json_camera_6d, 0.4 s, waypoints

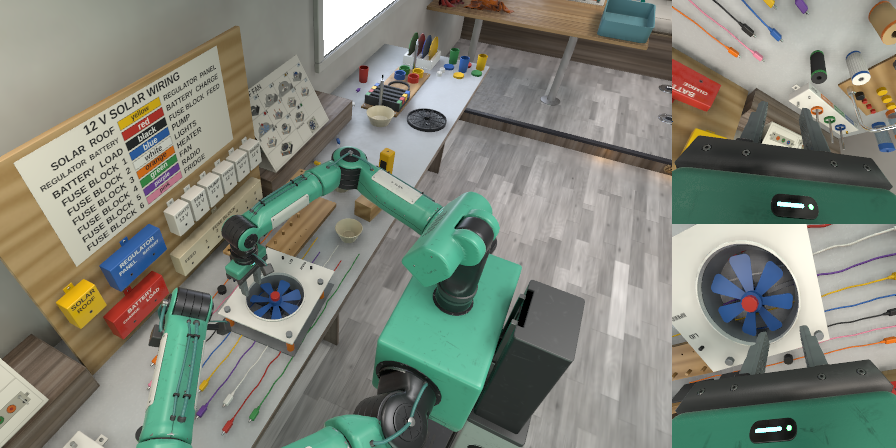R -234 170 1245, -1 71 70, -55 59 -60, 41. L -378 299 982, -47 66 59, 10 70 -71, 42. Base. Camera 1160, 1 -71 -70
{"right": {"position": [-0.234, 0.170, 1.245], "rotation": [0.838, 0.389, -0.384, -0.546, 0.587, -0.597], "gripper": 0.041}, "left": {"position": [-0.378, 0.299, 0.982], "rotation": [0.877, 0.271, 0.397, 0.104, 0.700, -0.707], "gripper": 0.042}, "base": [0.000, 0.000, 0.000]}

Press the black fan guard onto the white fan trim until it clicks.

{"right": {"position": [-0.233, 0.166, 1.249], "rotation": [0.840, 0.385, -0.383, -0.543, 0.584, -0.603], "gripper": 0.041}, "left": {"position": [-0.376, 0.294, 0.985], "rotation": [0.876, 0.274, 0.396, 0.104, 0.696, -0.711], "gripper": 0.042}, "base": [0.018, -0.077, -0.070]}
